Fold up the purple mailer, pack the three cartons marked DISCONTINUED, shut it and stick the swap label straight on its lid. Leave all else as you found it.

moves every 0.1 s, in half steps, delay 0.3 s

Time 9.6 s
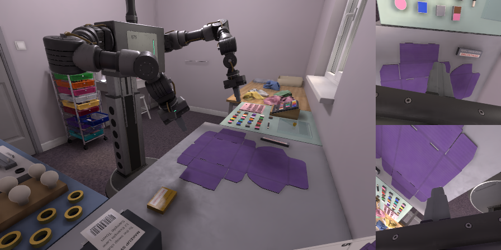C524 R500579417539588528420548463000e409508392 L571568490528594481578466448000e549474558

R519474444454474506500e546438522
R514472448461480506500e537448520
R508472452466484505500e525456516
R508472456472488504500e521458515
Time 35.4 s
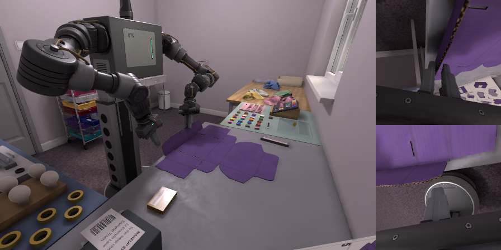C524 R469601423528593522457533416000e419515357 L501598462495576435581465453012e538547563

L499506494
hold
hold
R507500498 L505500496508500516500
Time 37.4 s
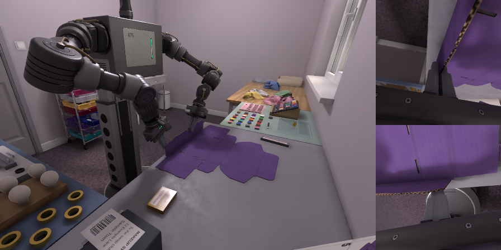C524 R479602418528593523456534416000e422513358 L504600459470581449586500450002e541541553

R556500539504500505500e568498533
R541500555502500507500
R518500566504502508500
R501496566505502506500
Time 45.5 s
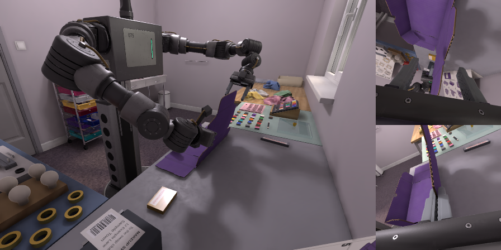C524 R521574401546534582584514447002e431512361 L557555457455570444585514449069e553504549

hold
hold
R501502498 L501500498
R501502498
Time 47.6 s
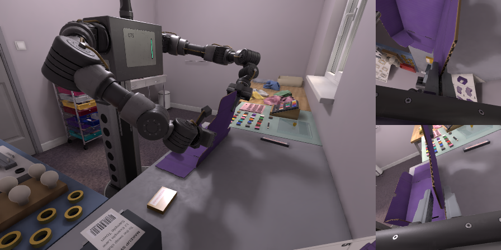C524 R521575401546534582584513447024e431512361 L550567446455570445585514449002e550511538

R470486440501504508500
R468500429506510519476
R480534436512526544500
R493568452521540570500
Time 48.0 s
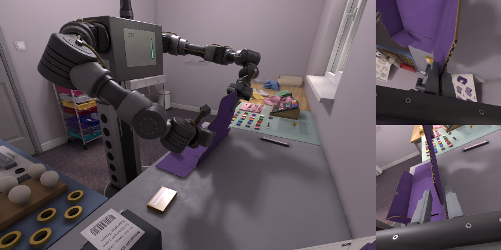C524 R518572395546535582583515447024e428510359 L550567446455570445585514450002e550511538

R500582470524546582500
R503578482524546582500
R505568496525546578500
R507560508524546575500
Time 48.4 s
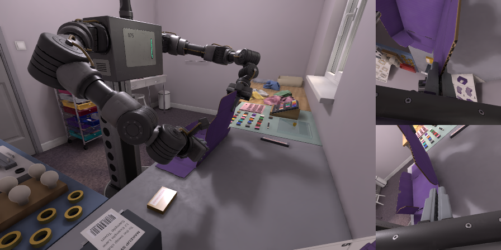C524 R514579384548542577565542437000e426512359 L550567446456571445585514449002e550511538

R508552516521544570500
R513544522518538560500
R521534533512526541500
R521524543505512521500
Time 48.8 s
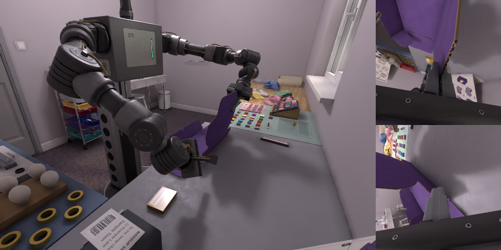C524 R515594382545555571507577436000e432518363 L550567446455570445585514450002e550511538

R510514550500504507500
R494508552496502499500
R467504545486502489500
R448500541474500481500
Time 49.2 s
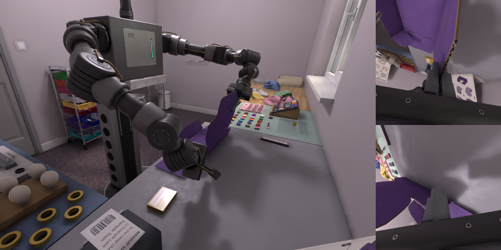C524 R519602388540561568470579446000e439521367 L550567446455570445585514449002e550511538

R447498545462502474500
R462500554455506474500
R482500561446510475500e470498490 L504498498496496499500
R496504566443514480500e511506506
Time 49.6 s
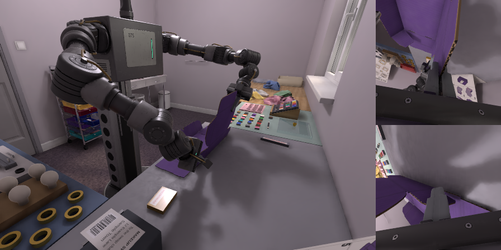C524 R514603398545566561474575439000e428521362 L550567446455571445585515449002e550510538

R518504563445518487500
R534502555450522493500
R551500542457524501500
R557500530464522505500
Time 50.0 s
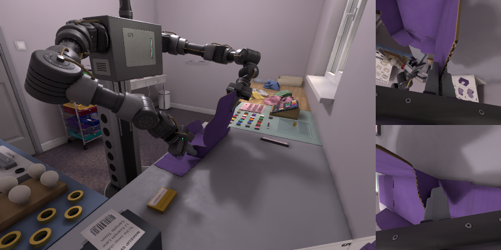C524 R509603410560574530480551416000e421520359 L549567446455571446584515449002e550510538

R544498515476514505500
hold
R503500500
hold
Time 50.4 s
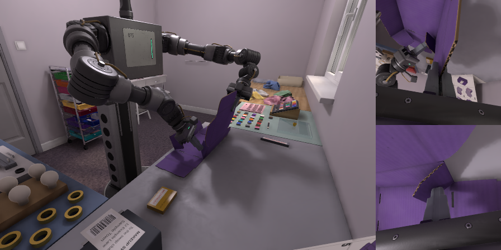C524 R519603419562578494465521409000e445523372 L550567446456571445585514450002e550511538

R497492500501500498500
R480456497508496499500
R454418491517490500500 L502500501
R427410474533486509500 L501496506496500502500
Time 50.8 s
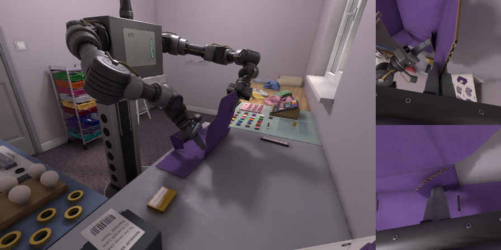C524 R520603419561579492464519409000e446523372 L550567446456571445585514450002e550511539

R409424455546484519500e373426423 L503494510493500502500
R408452432552484521500e355446437 L508492513489500504500
R417478417550484517500e354470455 L513490517488500506500
R420498399547486510500e369488473 L513488520487500508500
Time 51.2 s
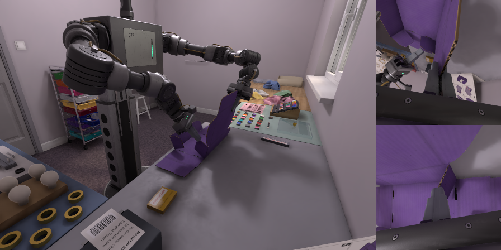C524 R511589417560580505468530410000e434514363 L550567447455569444585515450002e551511539

R422506387544488505500 L513488522485500507500
R430514399533492502500 L510490520486500505500
R445526420524496501500 L508494516489500504500
R466564448
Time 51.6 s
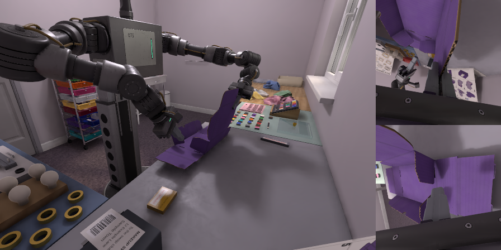C524 R491584398548577542473559424000e400506352 L553565450452562438584514448002e551514546

R486596475 L503500502
R511588518
R533552557 L500502497500500500500e503492500
R541508572 L490510483509500494500
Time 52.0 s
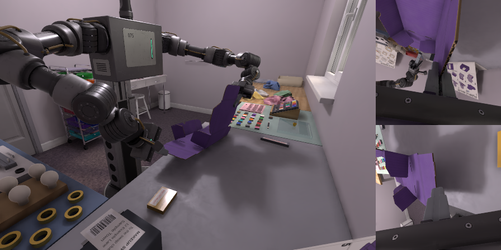C524 R481593383546570555475569432000e395512353 L554563453450557435584514448002e551515549

R535476568 L481516469518500489500
R526452556493502502500 L477518463520500487500
R519444551490504507522 L481512469512500491500
R511456543491514516500e525468496 L490506483
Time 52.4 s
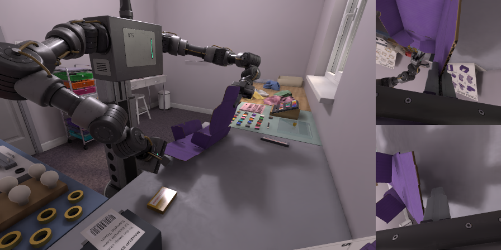C524 R486602392546570555475569432000e401517355 L553564452451560437584514448002e552513547

R504476535494528525540
R498490533498544536539
R493496530503556540540 L501500498498498499500
R488498533505562536530
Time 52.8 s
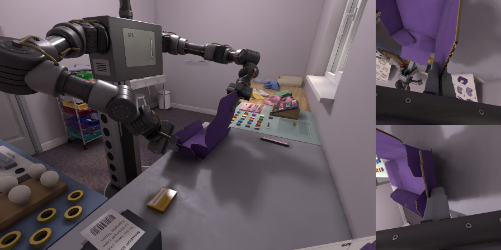C524 R490593402544575549468564430003e405512354 L550567446455571445585514449002e551510539

R486500539509560529534
R484500545512562524500
R482500549515564521522e531504508
R479502549517564517500
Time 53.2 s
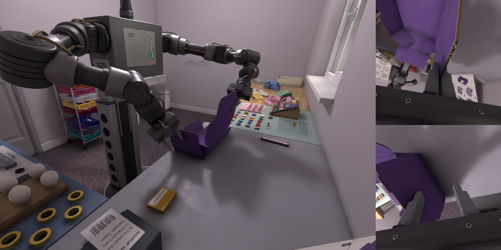C524 R489591408539585534430552451061e412510355 L550567446455570445585514449002e551510539

R484502543517558515500
R488502526510536510500
hold
R499500502
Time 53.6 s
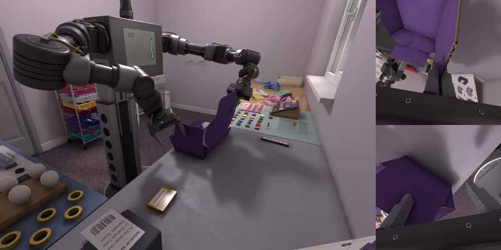C524 R486591418540588525410543494097e418512356 L550567446455570445585514449002e551510539

hold
hold
hold
R499500502
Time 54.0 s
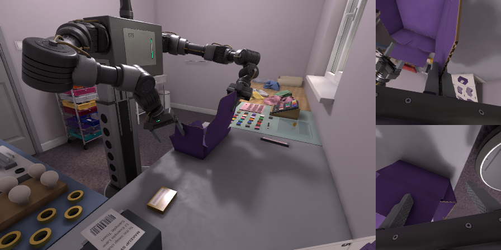C524 R484591421540589523409539510097e420513357 L550567446455570445585514449002e551510539

hold
hold
R500500503
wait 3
R500502513509522494504
R503504527517546490508
R505506531519558491500 L498500499
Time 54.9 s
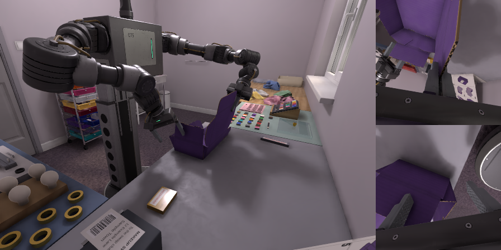C524 R484591422540589523408539510097e421513357 L550567446455570445585514449002e551510539

R509506529514558495504 L496498499
R511506526505552496500 L493500502497498498500
R512504521498544496500e600498539 L491500506495498494500
R511502516495540494489e626478555 L487498510493498492500
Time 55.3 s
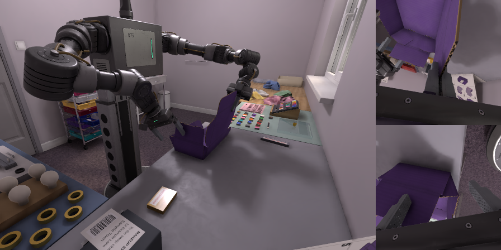C524 R485592426551584517419541543109e422520360 L549567446455570445585514449002e551510539

R516500505489532492500e641462572 L482498511494500491500
R521500495486524489477e658442596 L478500513494500491500
R529500484483518490500e655430620 L475502514493500492500
R537498477481514489488e639434632 L475502514493500492500
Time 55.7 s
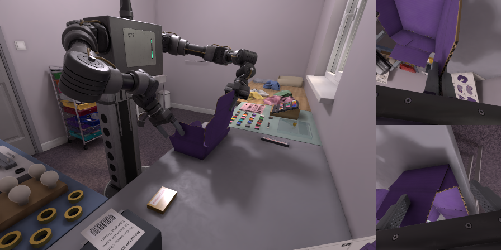C524 R487593430557582501436543564109e438520366 L548567447459571443586509449002e551512544

R533496485484500491500e568454570 L480504510
R521500495489486494500e485488479 L488504503500502500500
R512502497492480497500e426518415 L490506497
R510502497496478499500e394532397
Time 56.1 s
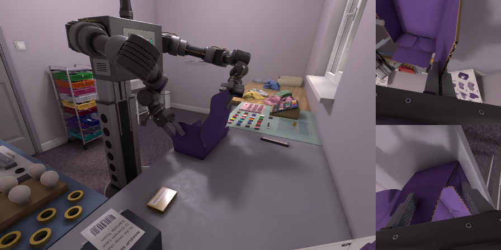C524 R492593428562577485450554568081e468508388 L543566450464571439587500450002e552515552

R509498502496476502500e392536410
R510496507495474504497
R510496510495472504500
R510498510498474503500
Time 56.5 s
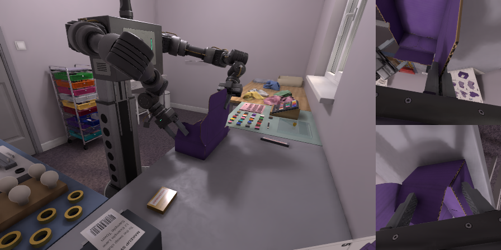C524 R495593428566575489443558558081e452511373 L542566451466571438587499450002e551516554

R511502508500470510500
R513506512502460521500
R515514513503456532496e522446504
R513522510506464542500e543442519
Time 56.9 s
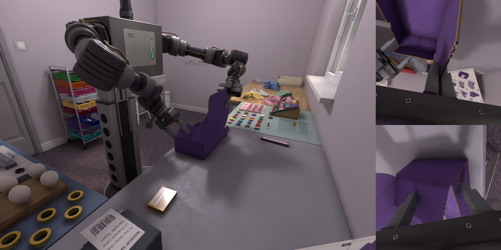C524 R496593430564577499432557545078e442513367 L542566451465571438587499450002e552516553

R508524503508478546505
R501524498510490544500
R492518494506490539523
R482508487499478534500
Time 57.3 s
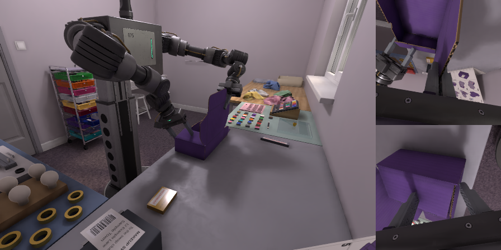C524 R498596432545588515413540528074e447505368 L542566451466571438587499450002e551516553

R482502477491462526513
R487502470482450514500
R503502465474446505492
R519502464466450499500e552464551
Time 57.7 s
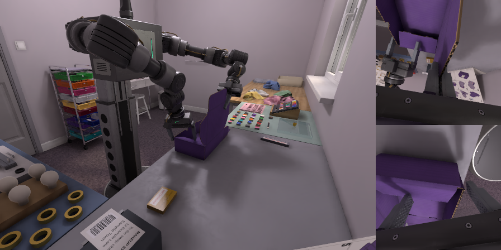C524 R497598431518596522403514518097e454499373 L542566451465571439587499450002e551515553

R533502465460454493481e554472558
R538502469462458487500e538496540
R537502470466458482488e524508525
R538502476468456479500e518502523 Le500498497
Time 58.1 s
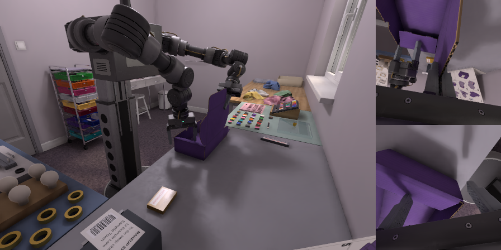C524 R498598424507600506404508475089e464492382 L542566450465571438587499450002e551516553

R533506482469456477487e509514512 Le501502496
R534502488473454475500e498522499
R532502491476450475488e487526483
R531502495480448473500e469538467 L498506503
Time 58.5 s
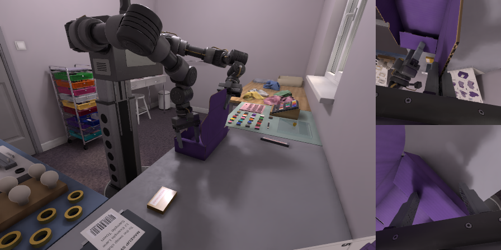C524 R504599420519598488416510447073e467492386 L542566450466571438587499451002e551516553

R522502497485460477500e466538465
R511502498492480487500e480522480
Re495504494
hold
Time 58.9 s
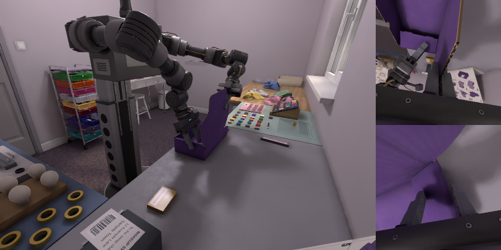C524 R511598418541590483442512419048e465497383 L542566450466571438587499451002e551516553

hold
hold
R496518495476500512491 L500504503
R494528488453500523487 L502504501
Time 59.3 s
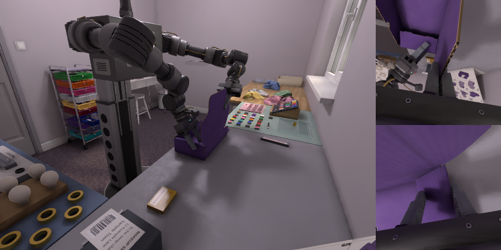C524 R512598418548586484450512414048e462500381 L542566450465571438587499450002e551516553

R495520486457500521500
R495508486474502511474 L505502504
R490502483 L503500500
R490502483
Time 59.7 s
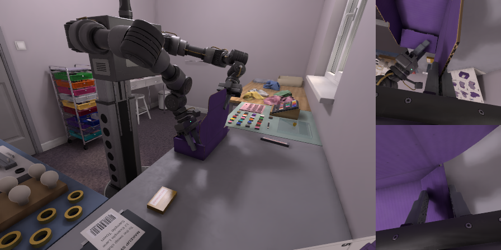C524 R511602417541587471450495413035e471501391 L542566450465571439587500450002e551516553

R493504485
hold
R501504496498500503500 L504498505
R500506497502500501505 L504498505500502500500
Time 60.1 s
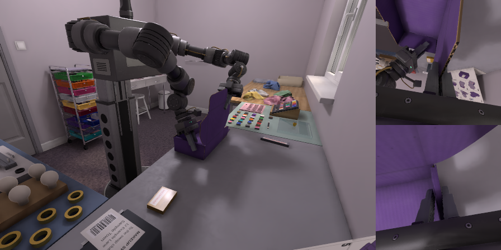C524 R510602414538585464450486414013e473501395 L543566450464571439586500450002e551515552

R500510497514500495500e468518459
R500512497523502489500e445528430
R502518497517502490500
R502524497508500496482
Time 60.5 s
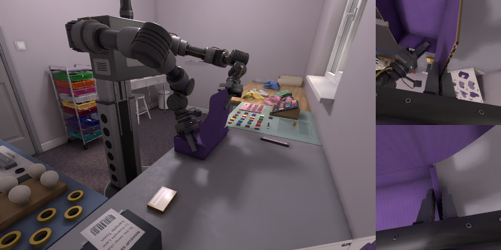C524 R511602414539585465451487414013e473501393 L543566450465571439587500450002e551515552

R500518500 L500500503
R500506500500500500500
hold
hold
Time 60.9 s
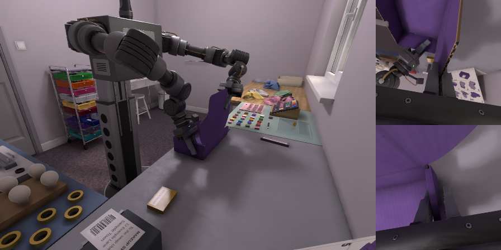C524 R511606414543587475450500413018e465507384 L543566450464571439586500449002e551515552

hold
R498502496500500500509
hold
hold
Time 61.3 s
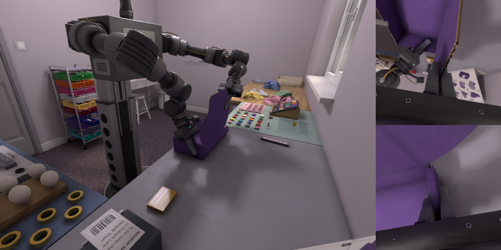C524 R511606414543587475450500413009e464507384 L542566450464571439586500449002e551515552

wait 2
R498504496
R498506496
R497510498
R497512498
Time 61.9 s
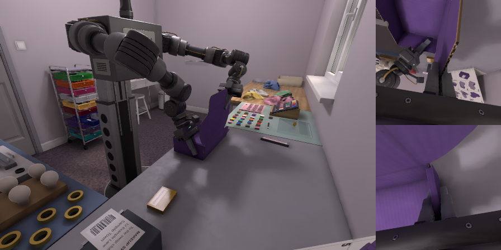C524 R511606414543587475450500413009e464507384 L543566450464571439586500449002e551515552

R498516496
R498516496
R498518496
R498520496
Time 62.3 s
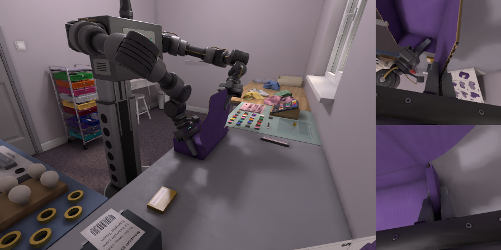C524 R511607414543587475450500414010e464508384 L542566450464571439586500450002e551515552

R498524496498500499500
R498528496
R499530494
R499532494
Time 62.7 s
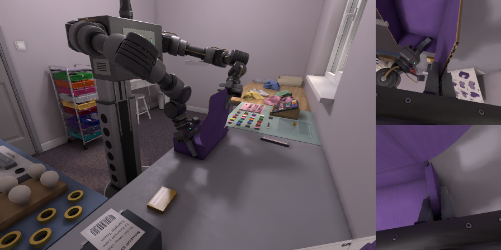C524 R511608414543587476450500413010e464509384 L542566450464570439586500450002e551515552

hold
R502526494495500494490
R502516494496500495500
R499506494497500498500
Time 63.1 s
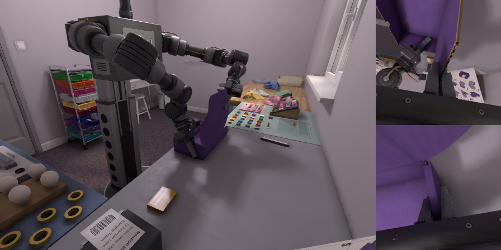C524 R511609415540589477450500413010e464509384 L542566450464570439586500450002e551516552

R499502494
hold
hold
hold
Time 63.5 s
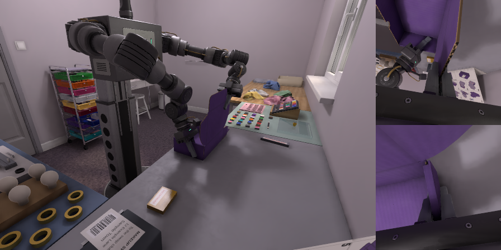C524 R510609415540589477450500413009e464509384 L542566450464570439586500450002e551515552

hold
L500500500500500500500
hold
L500500500
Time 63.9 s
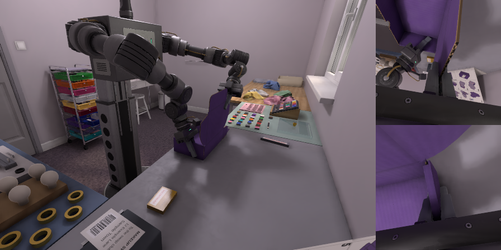C524 R510609415540589477450500413009e464509384 L542566450464570439586501450002e551515552

hold
R501504496 L500500500500500500500
hold
hold
hold
L500500500500500500528
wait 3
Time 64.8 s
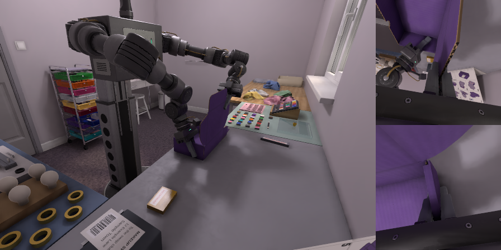C524 R510609414540589477450500413009e464509384 L542566450464570439587501450002e551516552

hold
hold
hold
L520506490504502505500
